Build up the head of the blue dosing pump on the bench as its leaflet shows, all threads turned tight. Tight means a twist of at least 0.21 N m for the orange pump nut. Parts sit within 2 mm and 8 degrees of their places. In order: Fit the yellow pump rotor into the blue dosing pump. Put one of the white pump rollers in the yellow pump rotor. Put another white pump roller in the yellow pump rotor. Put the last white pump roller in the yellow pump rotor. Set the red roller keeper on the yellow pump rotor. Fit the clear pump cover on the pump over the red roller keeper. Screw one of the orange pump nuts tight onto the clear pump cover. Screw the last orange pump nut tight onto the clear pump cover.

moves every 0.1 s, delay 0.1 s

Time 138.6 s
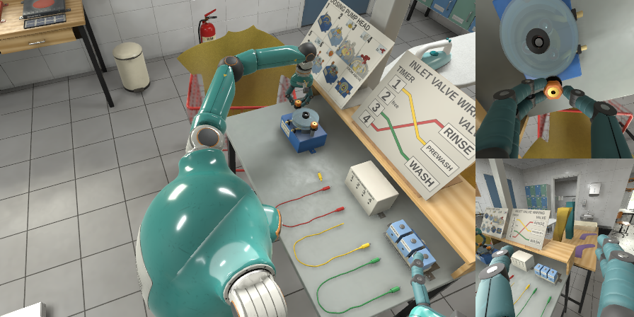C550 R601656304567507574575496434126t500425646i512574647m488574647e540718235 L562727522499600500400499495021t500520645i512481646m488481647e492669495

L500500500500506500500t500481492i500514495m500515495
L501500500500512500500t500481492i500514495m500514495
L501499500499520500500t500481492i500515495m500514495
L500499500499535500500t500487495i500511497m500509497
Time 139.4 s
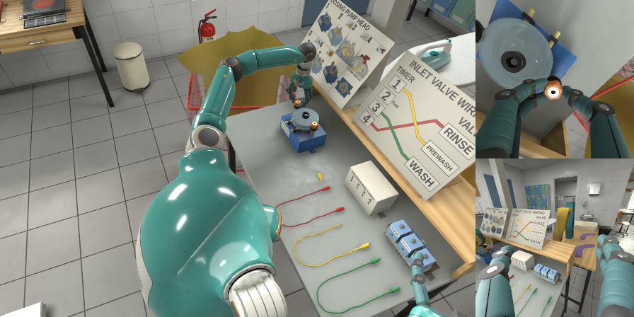C550 R601656304567507574575496434126t500425646i512574647m488574647e540718235 L562727522500600500424500565018t500518645i512482646m488484646e492670496

L500500499500555500500t500486495i500511496m500510497
L500500499500555500500t500484493i500513495m500511496
L500500499500555501500t500486495i500511496m500509497
L500500499500555501500t500484493i500513495m500511496
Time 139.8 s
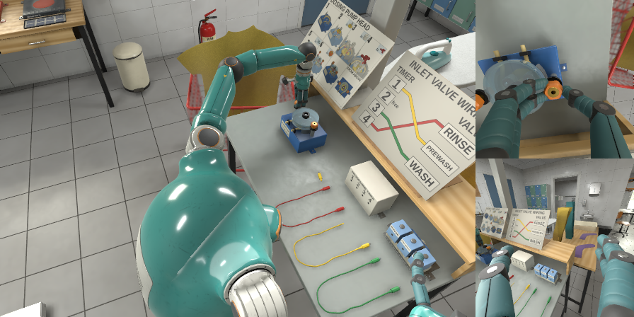C550 R601656304567507574575496434126t500425646i512574647m488574647e540718235 L562727522500600500497500600017t500518645i512482646m488484646e492671496

L500500500499555500500t500482492i500514495m500512495
L499500500499555500500t500481491i500515494m500513495
L499500500500555500500t500484493i500513495m500511496
L499500500500555500500t500487495i500511496m500509497
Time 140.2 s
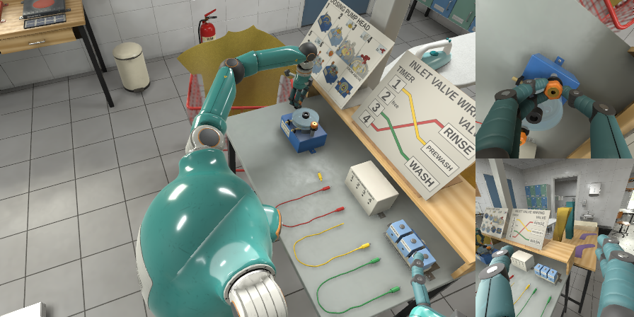C550 R601656304567507574575496434126t500425646i512574647m488574647e540718235 L563727522500600500572500570017t500518644i512483646m488484646e493672496

L499499500500555500500t500485494i500513496m500511496e500498500
L499500500500555500500t500482493i500514495m500512496
L499500500500554500500t500481492i500515494m500513495
L499500500500554501500i500516494m500514495
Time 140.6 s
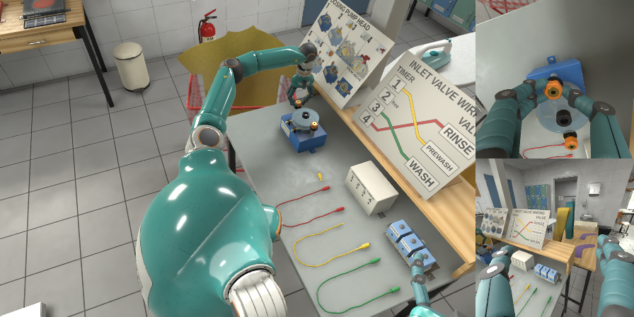C550 R601656304567507574575496434126t500425646i512574647m488574647e540718235 L563727522500600500600500494017t500518645i512482646m488484646e492672496

L499500501500555501500
L499500501500555500500t500483493i500514495m500512496
L499500501499555500500t500486495i500512496m500509497
L499500501499555500500t500484493i500513495m500511496
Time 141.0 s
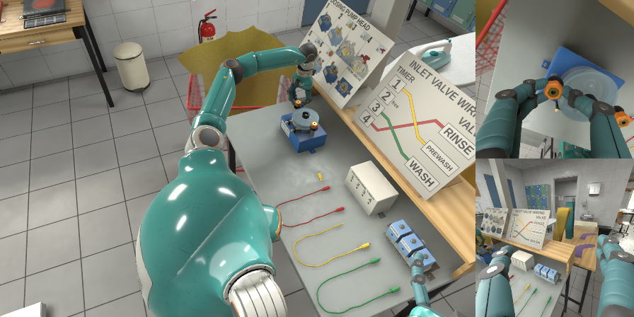C550 R601656304567507574575496434126t500425646i512574647m488574647e539718235 L562727521500600500563500422017t500518645i512483646m488485646e492673496

L499500501500555500500t500481492i500515494m500512495
L499500501500555500500t500480491m500513495e499497500
L500500501500555500500
L500500501499554500500
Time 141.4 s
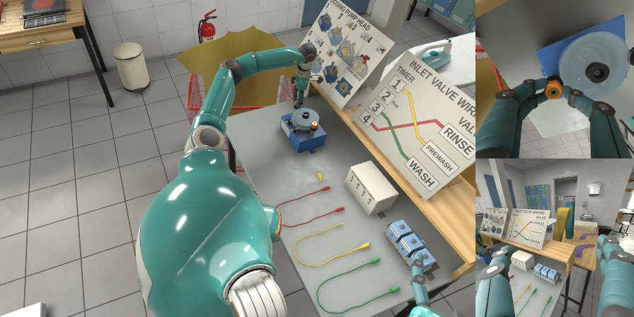C550 R601656304567507574575496434126t500425646i512574647m488574647e540718235 L562727521500600500485500401017t500518645i512483646m488485646e492673496

L500500501499553500500
L500500501500544500500
L500500500500531500500t500483493i500514495m500511496
L500500500500517500500t500482492i500515494m500512495
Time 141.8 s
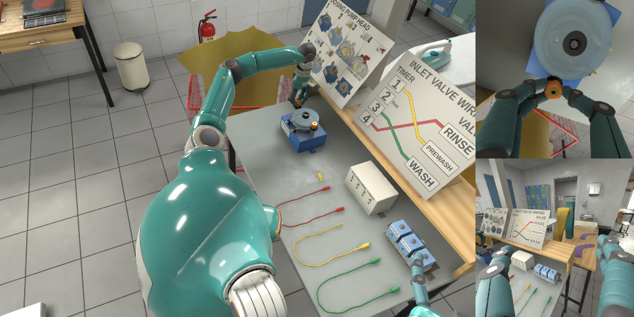C550 R601656304567507574575496434126t500425646i512574647m488574647e540718235 L562727522500600500421500438017t500518645i512483646m488485646e492673496

hold
hold
L501500500500498500500t500486494i500511496m500509496
L501500500500497500500t500495498i500504499m500503499
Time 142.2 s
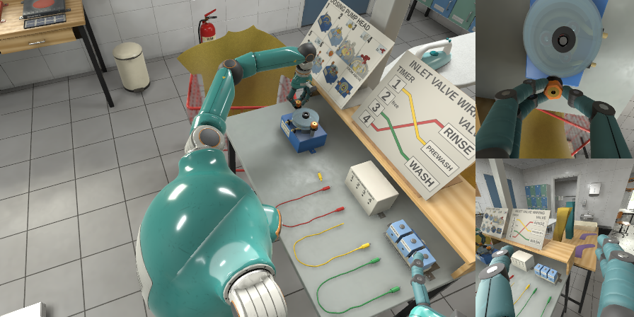C550 R601656304567507574575496434126t500425646i512574647m488574647e540718235 L562727522500600500413500451017t500518645i512483646m488485646e492673496

L500500500500495500500t500501500i500499500m500499500
L500500500500492500500t500502500i500498500m500498500
L500500500500485500500t500503500i500497500m500497500
L501500499500477500500t500504500i500496500m500496500
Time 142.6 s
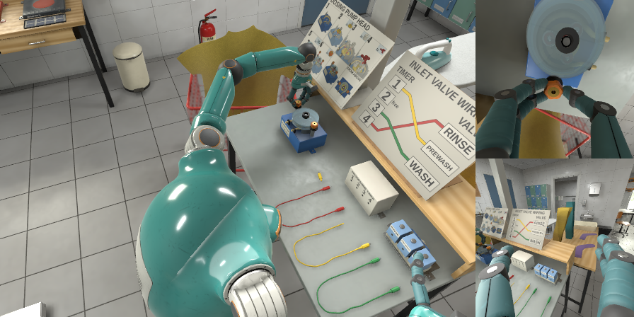C550 R601656304567507574575496434126t500425646i512574647m488574647e540718235 L562727522500600500417500444021t500520645i512481646m488483646e492673496

L501500499500463500500t500505500i500494500m500494500
L501500500500451500500i500496500m500494500
L500500500501446500500
L500500500501446500500e500497500
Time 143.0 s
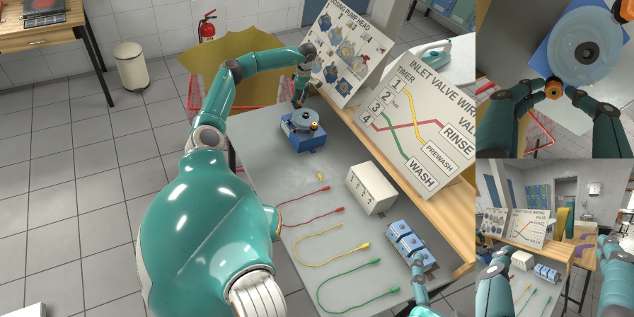C550 R601656304567507574575496434126t500425646i512574647m488574647e540718235 L562727521500600500457500410031t500525645i512476646m488477646e492673496

L500500500501445500500i500499501
L501500500500445499500
L501499500500445499500
L500500501501445500500m500500501
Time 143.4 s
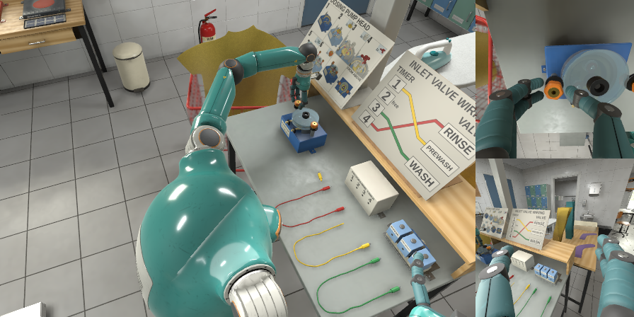C550 R601656304567507574575496434126t500425646i512574647m488574647e540718235 L562727521500600500537500407034t500526645i512475647m488475646e492673496

L500500500501445501500
L501500500500445500500e501496499
L501500501500445500500
L500500501501446500500
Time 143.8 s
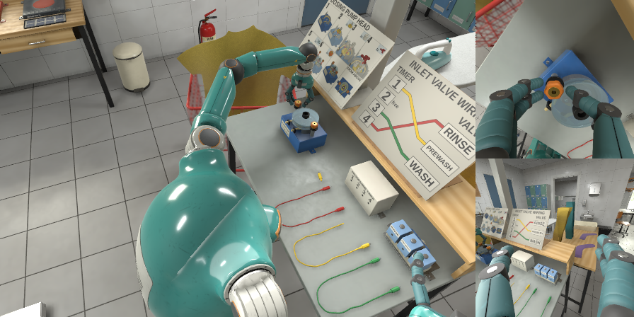C550 R601656304567507574575496434126t500425646i512574647m488574647e540718235 L562727522500600500594500465034t500526645i512475647m488475647e493672496

L500500500501446500500
L499500501500445500500
L500500501500445500500
L500500500501445500500
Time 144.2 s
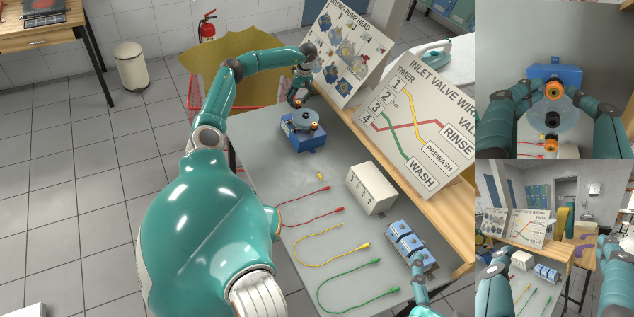C550 R601656304567507574575496434126t500425646i512574647m488574647e540718235 L562727522500600500589500546034t500526645i512475647m488475647e493672496

L499500500501445500500
L499500500501445500500
L499500500500445500500e499496499
L500500500500445499500
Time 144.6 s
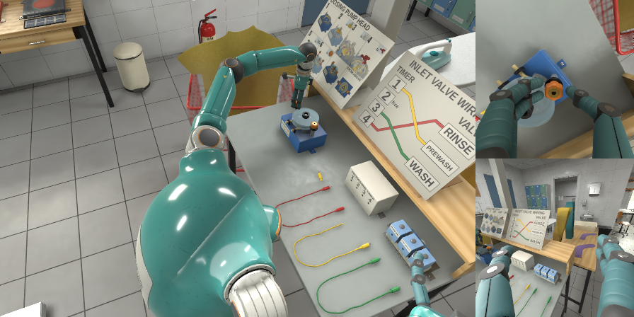C550 R601656304567507574575496434126t500425646i512574647m488574647e540718235 L562727522500600500526500597034t500526645i512475647m488475647e492671496

L500500501501445500500
L499501500500446501500
L499500499500446500500
L499500499501445500500
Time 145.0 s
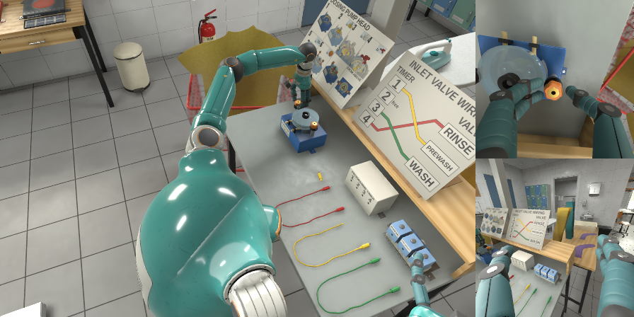C550 R601656304567507574575496434126t500425646i512574647m488574647e540718235 L562727522499600500447500585034t500526645i512475647m488475647e493670495

L499500499501445500500
L500500500501447500500
L500500500500458500500
L500500500500472499500
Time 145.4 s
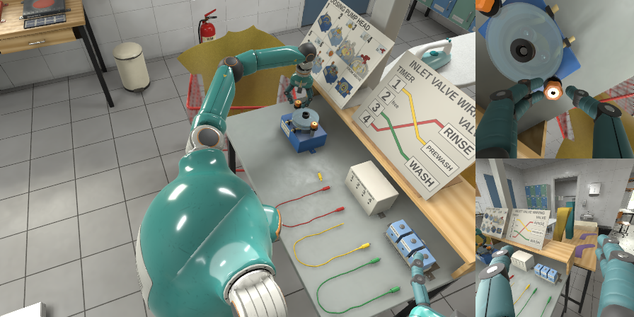C550 R601656304567507574575496434126t500425646i512574647m488574647e540718235 L562727522499600500402499519034t500526645i512475647m488475647e492670495

L500500500500486499500
hold
hold
L501499499t500497501i500505500m500505500
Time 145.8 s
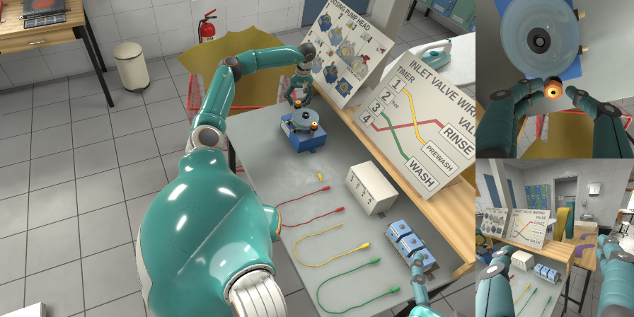C550 R601656304567507574575496434126t500425646i512574647m488574647e540718235 L562727522500600500400500493034t500526645i512475647m488475647e492670496

L501499499500502501500t500489501i500511500m500506500e503497499
L500499500500503501500t500490500i500506499m500506499e503497499
L500499500500503500500t500494500i500506500m500506500e501499500
L500500500500504499500t500499500i500501500m500503500e498498500
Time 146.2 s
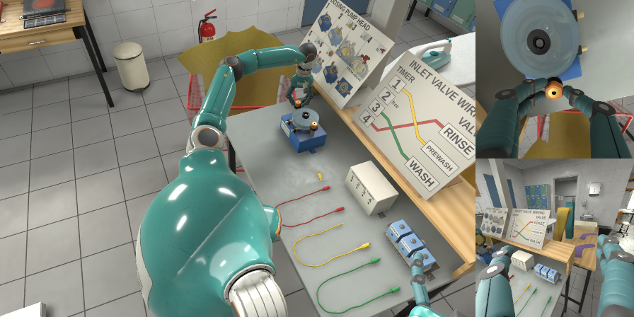C550 R601656304567507574575496434126t500425646i512574647m488574647e540718235 L562727522499600500400499495021t500519646i512482647m488480647e492669495

L500500500500506500500t500490496i500507498m500506498e500499500
L500500501500512500500t500482492i500512495m500512495
L500501501500520500500t500481492i500513495m500513495
L500499501500534500500t500481492m500513495
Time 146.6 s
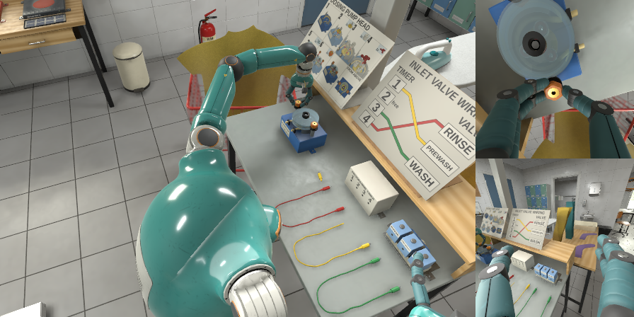C550 R601656304567507574575496434126t500425646i512574647m488574647e540718235 L562727522500600500400500506018t500517646i512484646m488482647e492669495

L501499501500547500500t500479490i500514495m500516494
L501500501499553500500t500479490
L501499501499555500500
L502499500499555500500
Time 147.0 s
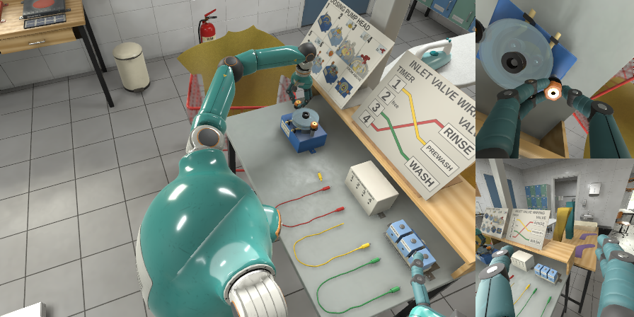C550 R601656304567507574575496434126t500425646i512574647m488574647e540718235 L562727522500600500424500564016t500516645i512485646m488482646e492670495

L502500500500555500500
L502500500500555500500
L502499499499555500500
L502499499499555500500
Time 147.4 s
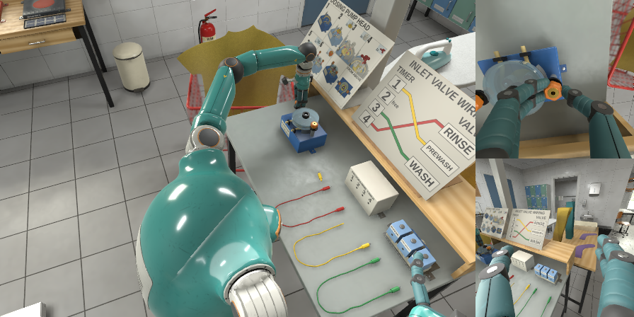C550 R601656304567507574575496434126t500425646i512574647m488574647e540718235 L562727522500600500496500600016t500516645i512485646m488482646e492671496

L501500499499555500500e500498499
L501500498500555500500
L501499498500555500500
L501499498499555500500
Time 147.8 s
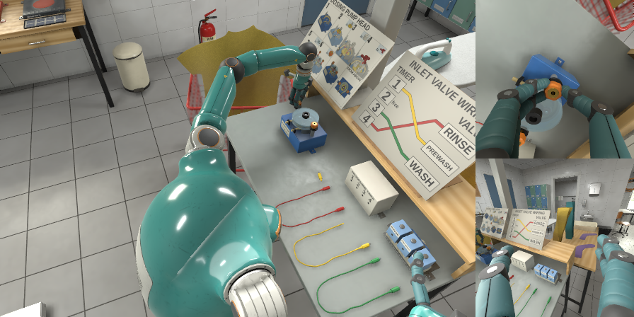C550 R601656304567507574575496434126t500425646i512574647m488574647e540718235 L562727522500600500571500571016t500516645i512485646m488482646e493671495

L500500498499555500500
L500500498499555500500
L499500498499555500500
L499499498499555500500
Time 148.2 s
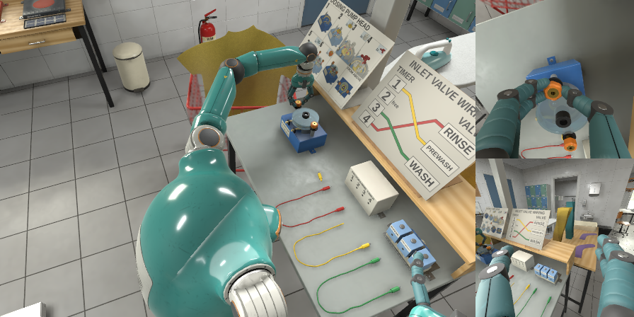C550 R601656304567507574575496434126t500425646i512574647m488574647e540718235 L563727522500600500600500495016t500516645i512485646m488482646e493672496

L499500498500555500500
L498500499500555500500
L498499499499555500500e499498500
L498500499499555501500
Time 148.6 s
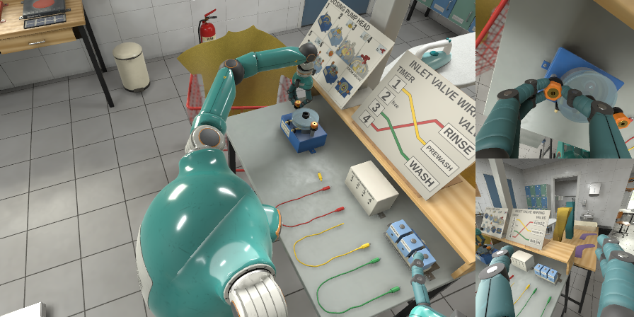C550 R601656304567507574575496434126t500425646i512574647m488574647e540718235 L563728521500600500564500423016t500516645i512485646m488482646e492673496

L498500500500555500500
L498500500500555500500
L498500501499554500500
L499500501499554501500
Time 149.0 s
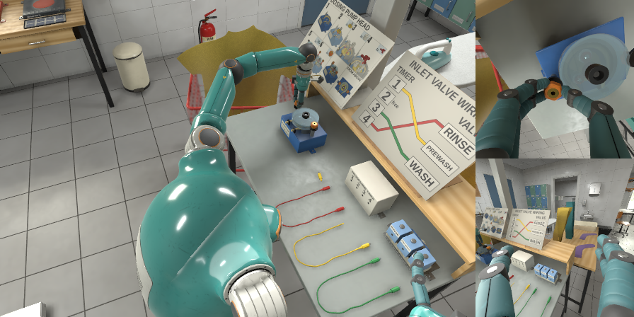C550 R601656304567507574575496434126t500425646i512574647m488574647e539718235 L562728521500600500486500401016t500516645i512485646m488482647e492673496

L499500501500553500500
L499500501500544500500
L499500501500531500500
L500500501500517500500
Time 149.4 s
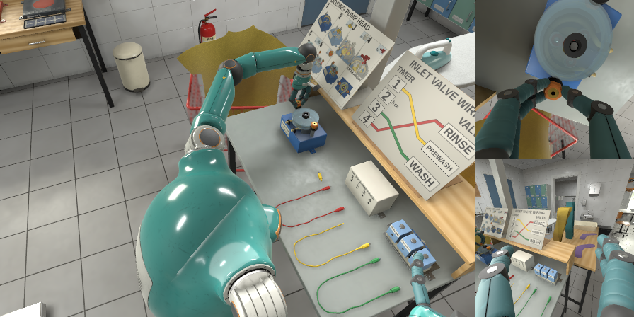C550 R601656304567507574575496434126t500425646i512574647m488574647e539718235 L562728521500600500422500438016t500516645i512485646m488482646e492674496

hold
hold
L500499501500498500500t500485493i500510496m500513495
L500499501500496500500t500495498i500504499m500504499
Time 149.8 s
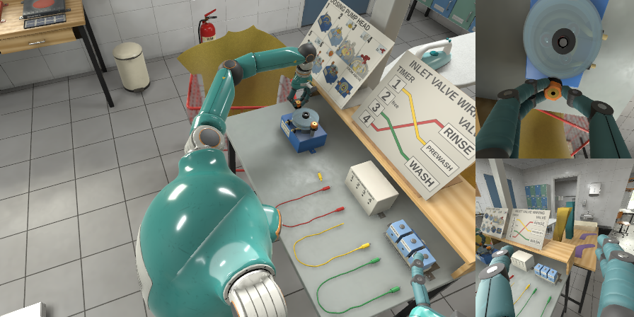C550 R601656304567507574575496434126t500425646i512574647m488574647e539718235 L562728521500600500413500450016t500516645i512485646m488482646e492674496

L500500501500494500500t500501500i500499500m500499500
L500500501500492500500t500502500i500498500m500498500
L500500501500485500500t500503500i500496500m500497500
L500500500500476500500t500503500i500495500m500496500
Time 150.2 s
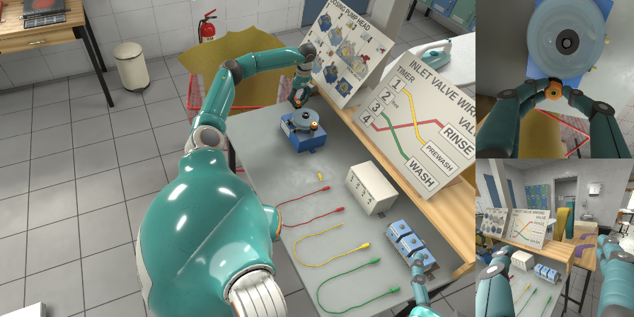C550 R601656304567507574575496434126t500425646i512574647m488574647e540718235 L562728521500600500417500444020t500519646i512484646m488480647e492674496

L500500500500463500500t500507500i500492500m500494500e502496500
L500500500500452500500i500492500m500497500
L501500499500446500500t500504500i500495500
L501499499501445500500i500499500
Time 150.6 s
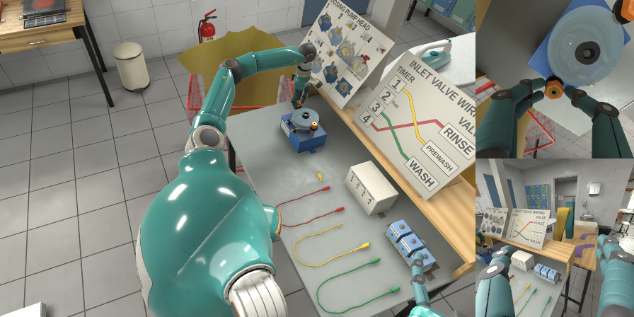C550 R601656304567507574575496434126t500425646i512574647m488574647e540718235 L562728522500600500457500409032t500525646i512476646m488475647e492673496

L501500500501446500500
L501500500500446500500
L501500500500445500500
L501500500501445500500
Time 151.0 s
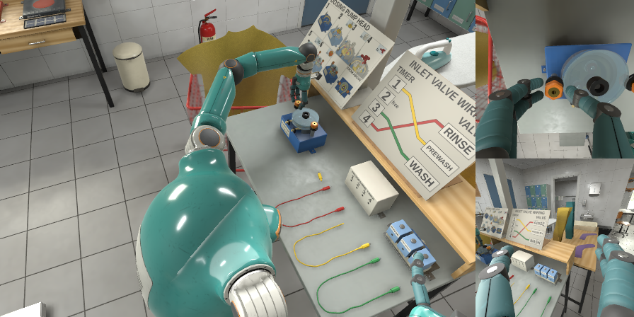C550 R601656304567507574575496434126t500425646i512574647m488574647e540718235 L562727521500600500538500407034t500526646i512475646m488475647e492673496

L500500500501445500500e501496500
L500500500501445500500
L500500501501445500500
L500500501500446500500
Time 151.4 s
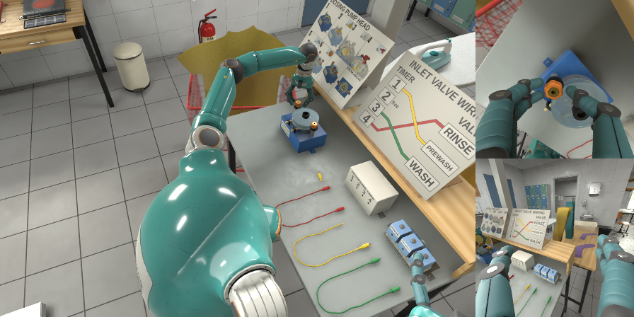C550 R601656304567507574575496434126t500425646i512574647m488574647e540718235 L563727521500600500594500466034t500526646i512475646m488475647e493672496

L500500501500446500500
L500500501501445500500
L499500500501445500500
L499500500500445500500
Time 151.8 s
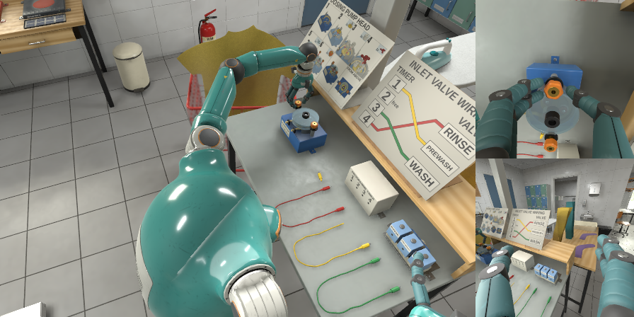C550 R601656304567507574575496434126t500425646i512574647m488574647e540718235 L563727522500600500589500546034t500526646i512475646m488475647e493672496

L499501501500445500500e500496499
L500501500501445500500
L500499500501445500500
L499500500500446500500
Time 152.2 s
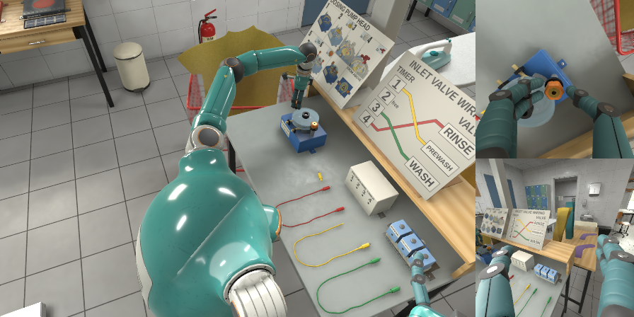C550 R601656304567507574575496434126t500425646i512574647m488574647e540718235 L562727522500600500526500597034t500526646i512475646m488475647e493671495

L499500500500446500500
L500500500501445500500
L500500500501445500500
L500500499501445500500
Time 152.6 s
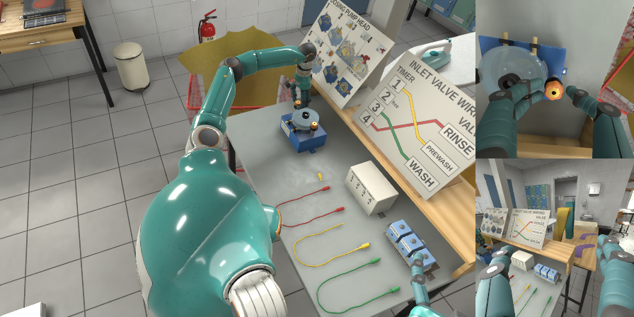C550 R601656304567507574575496434126t500425646i512574647m488574647e540718235 L562728522500600500447500585034t500526646i512475646m488475647e492671495

L499500499500445500500
L499500500500448500500e499495499
L499500500500459500500
L500499499501472500500
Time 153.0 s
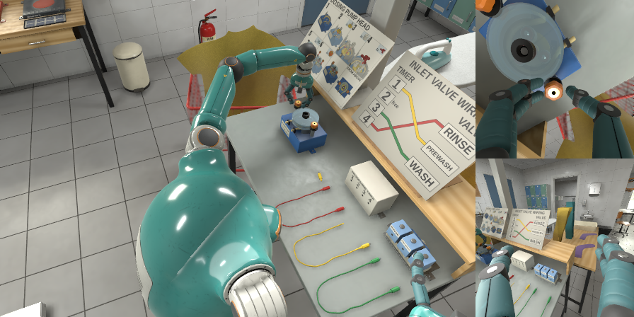C550 R601656304567507574575496434126t500425646i512574647m488574647e540718235 L562728522500600500402500519034t500526646i512475646m488475647e492670495

L500500500500485500500
hold
L500501500500500500500
hold
